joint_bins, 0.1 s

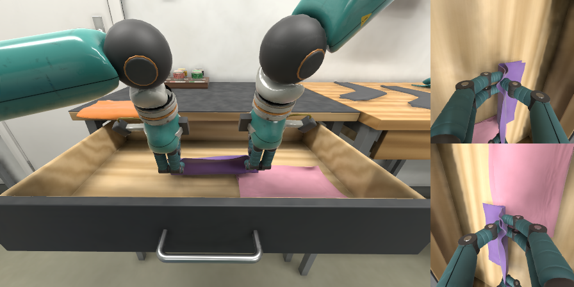R joints 125 42 -124 112 -125 49 113, 511 -85 728, 40 2 -92, -92 -2 -40, 0, tips 0 -6 146, 12 7 146, -12 6 147. L joints 69 41 -54 113 34 -93 -107, 507 88 725, 41 0 -91, 91 0 41, 0, tips 0 5 142, 12 -6 144, -12 -7 144. Torso joints 393. Base. Head 0 29. Camera 188 0 945, 88 0 -48, 0 -100 0

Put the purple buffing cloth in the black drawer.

128 127 127 129 128 127 130 1 128 128 128 128 128 128 128 128 128 126 128 127 129 128 128 129 0 128 128 128 128 128 128 128 128 128 128 128 128 128 128 128
